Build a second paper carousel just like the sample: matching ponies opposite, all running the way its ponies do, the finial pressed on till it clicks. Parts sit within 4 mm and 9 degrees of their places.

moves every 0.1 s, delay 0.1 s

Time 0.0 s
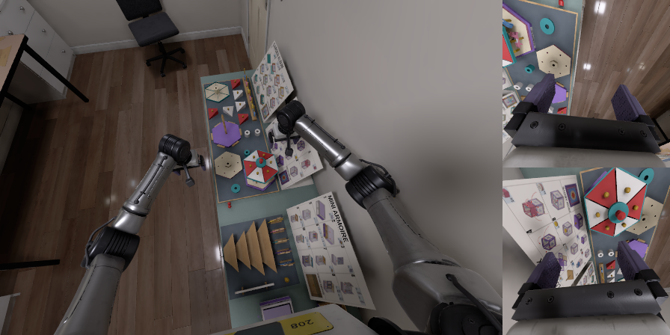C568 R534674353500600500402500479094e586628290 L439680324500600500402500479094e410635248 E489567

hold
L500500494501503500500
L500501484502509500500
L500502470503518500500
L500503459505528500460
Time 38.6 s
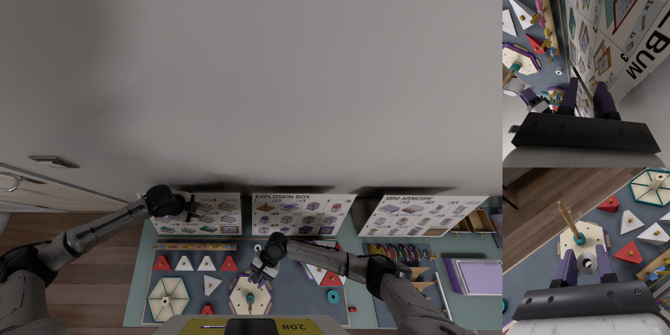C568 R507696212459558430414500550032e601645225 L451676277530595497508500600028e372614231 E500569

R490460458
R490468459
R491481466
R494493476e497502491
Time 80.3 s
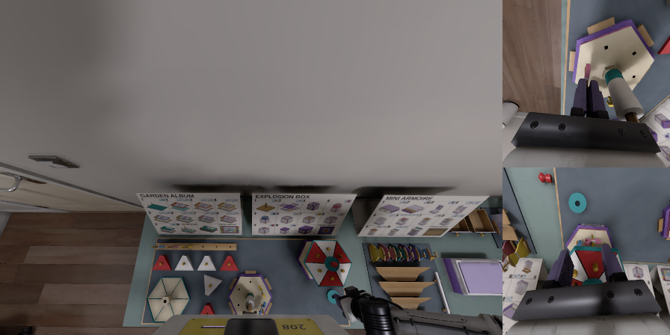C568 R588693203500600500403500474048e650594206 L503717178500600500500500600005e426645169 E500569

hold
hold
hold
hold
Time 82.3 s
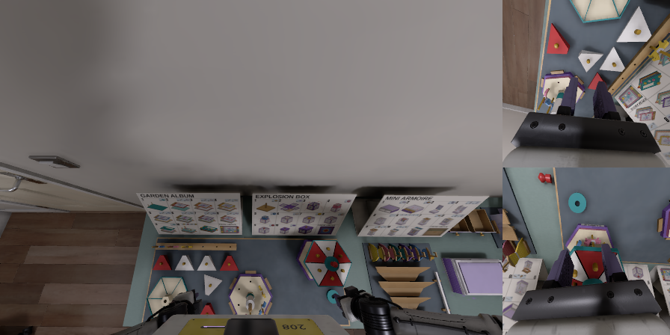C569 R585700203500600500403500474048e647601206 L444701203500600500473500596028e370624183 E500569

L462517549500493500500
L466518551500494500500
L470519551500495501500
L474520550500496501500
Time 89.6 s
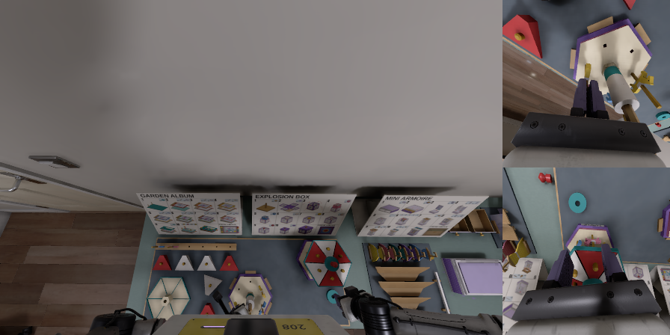C569 R585700203500600500403500474048e647601206 L487721185500600500587500550005e408654190 E500569

hold
L500503500
hold
hold
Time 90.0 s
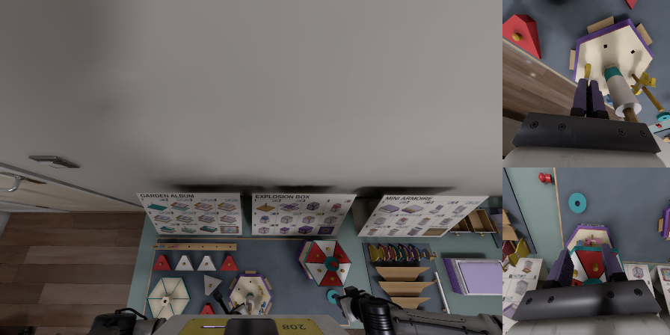C569 R585700203500600500403500474048e647601206 L487723185500600500587500550005e408655190 E500569

hold
L500502500
L500504500
L500505500
L500504500500500500519
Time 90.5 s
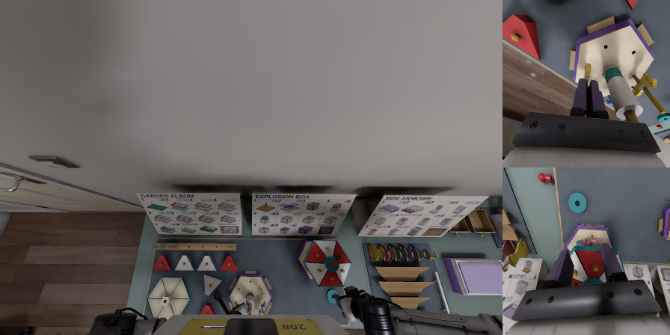C569 R585700203500600500403500474048e647601206 L487724185500600500587500550005e409655191 E500569

hold
hold
hold
hold
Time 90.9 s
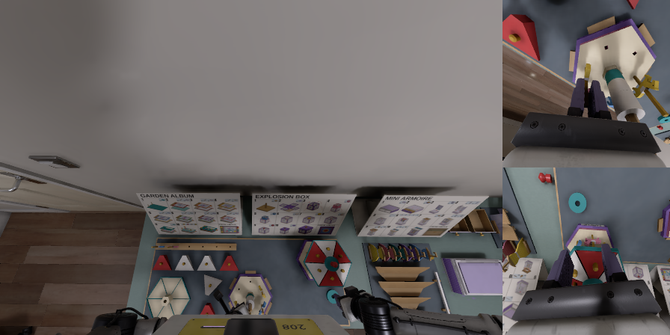C569 R585700203500600500403500474048e647601206 L487725185500600500587500550014e409655191 E500569

hold
hold
L500497500
L500492500500499500500
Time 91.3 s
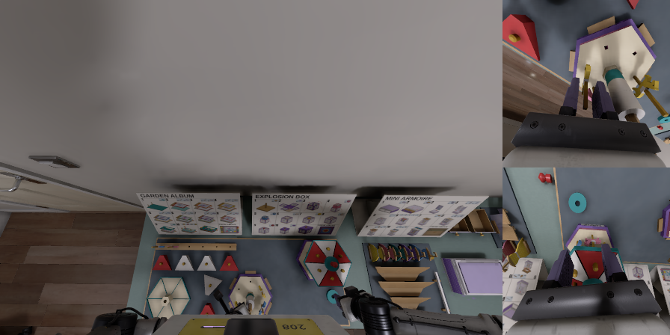C569 R585700203500600500403500474048e647601206 L487725185500600500587500550024e409655191 E500569

L498483501500497500500
L493474505500493500500
L479467514500488500500
L465466523500483500504
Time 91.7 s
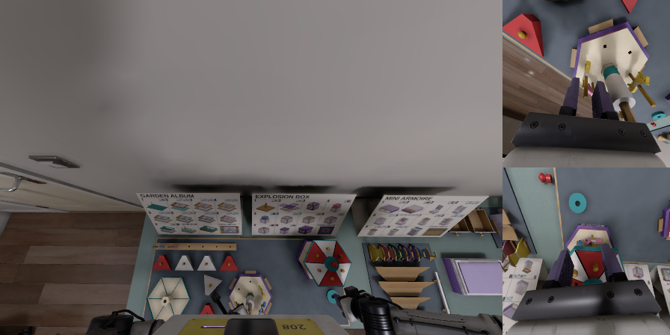C569 R585700203500600500403500474048e647601206 L486717186500600500584500555024e406653189 E500569

L454473531500479500500
L449483534500476500500
L446491536500472501500
L445496537500470501500
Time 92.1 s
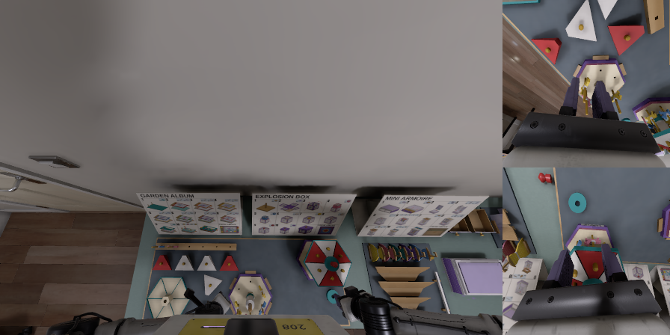C569 R585700203500600500403500474048e647601206 L468706198500600500564500577024e388643190 E500569

L445500537500468500500
L445503537501467500500
L446506536501468500500
L446508536500470500500
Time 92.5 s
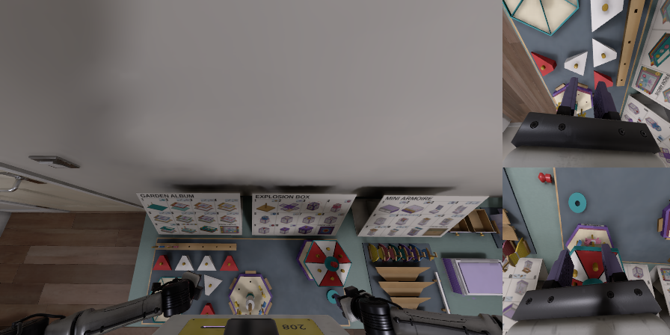C569 R585700203500600500403500474048e647601206 L444705214500600500522500598028e371628193 E500569

L446511536500472500500
L447512536500475501500
L449514534500479501500
L453514532500483500500
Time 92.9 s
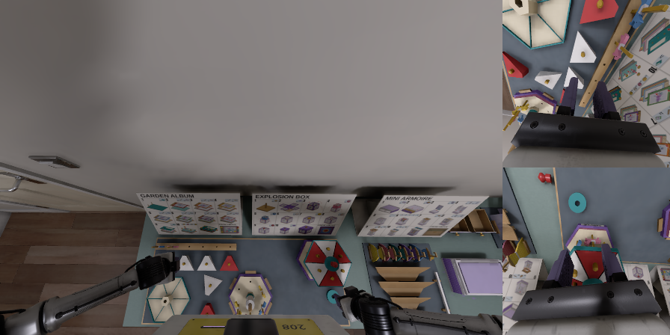C569 R585700203500600500403500474048e647601206 L421710229500600500480500598028e362616198 E500569

L464514524500487500500
L477512516501492500500
L490508507500496500500
L497505501
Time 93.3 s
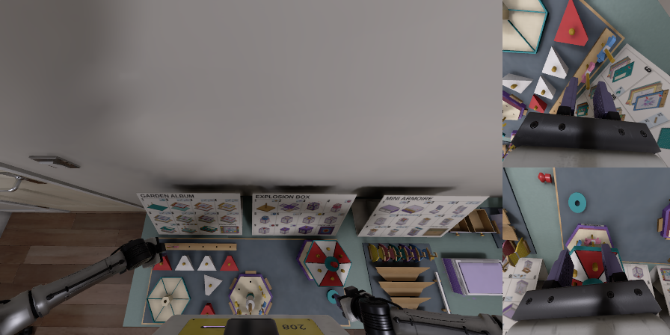C569 R585700203500600500403500474048e647601206 L405716240500600500460500592028e359613201 E500569

L500502500
hold
hold
hold
hold
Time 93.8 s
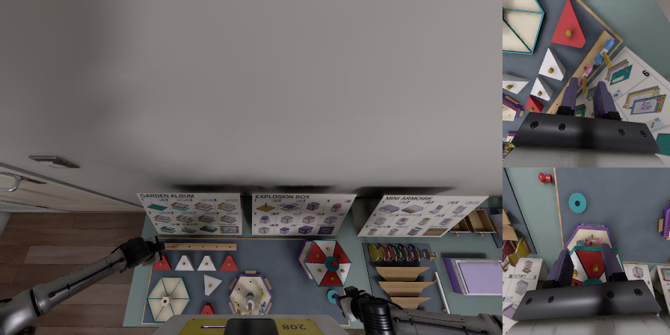C569 R585700203500600500403500474048e647601206 L404717240500600500459500591028e360614202 E500569

L506508503500512500500
L511515506500523500500
L513520506500528500500
L509521504500528500500
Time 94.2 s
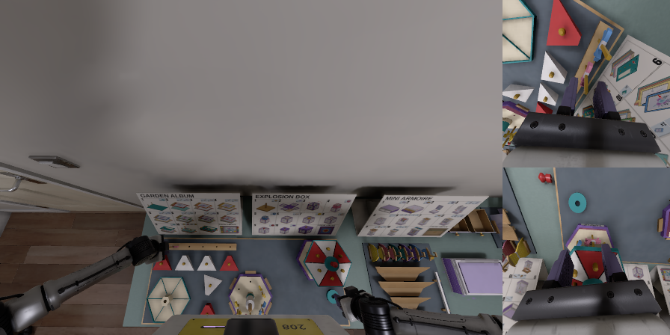C569 R585700203500600500403500474048e647601206 L408722242500600500486500599028e363619204 E500569

L504517502500518500500
L501511501
L500507500
L500504500500500500472
